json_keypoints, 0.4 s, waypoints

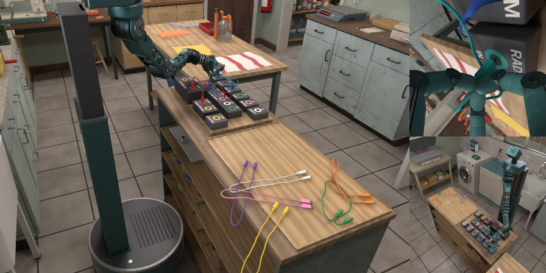R 650 347 971, 71 30 -64, -61 72 -33, 1, tips 0 -10 137, 5 3 134, -9 5 137. Base. Camera -180 -1329 1717, 34 77 -54, 92 -40 1
{"arm": {"points": [565.4, 310.4, 1048.3, 656.5, 339.0, 974.9, 643.9, 354.0, 968.1], "thumb": [0.0, -10.0, 136.5], "index": [5.0, 2.9, 134.0], "middle": [-8.9, 5.2, 136.7]}, "base": [0.0, 0.0, 0.000]}

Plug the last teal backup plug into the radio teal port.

{"arm": {"points": [563.7, 308.7, 1033.8, 657.1, 333.2, 960.8, 638.5, 355.3, 950.8], "thumb": [0.0, 9.1, 121.0], "index": [-14.0, -8.1, 114.5], "middle": [14.1, -8.8, 112.8]}}
